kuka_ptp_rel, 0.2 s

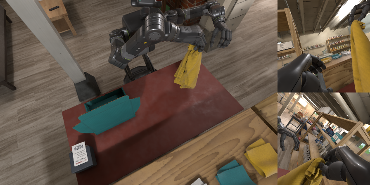R joints 120 17 -46 58 103 -79 -17, 559 -13 486, 20 44 -88, 30 82 48, 0, tips 24 57 119, 20 72 125, 6 43 123, -12 55 122, -27 57 110. L joints 106 83 -68 124 83 -33 45, 497 234 331, 49 -57 -66, -75 10 -65, 51, tips 15 -14 124, 21 -80 125, 4 -79 125, -12 -81 122, -27 -83 109. Torso joints 178. Base. Camera 878 -420 932, -45 18 -88, 44 90 -5

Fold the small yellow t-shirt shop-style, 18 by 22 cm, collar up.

R: PTP_REL {A1 -0.19, A2 -0.96, A3 0.61, A4 -3.05, A5 3.82, A6 -3.26, A7 -5.13}
L: PTP_REL {A1 -0.07, A2 0.00, A3 -0.06, A4 0.02, A5 -0.10, A6 0.07, A7 0.05}
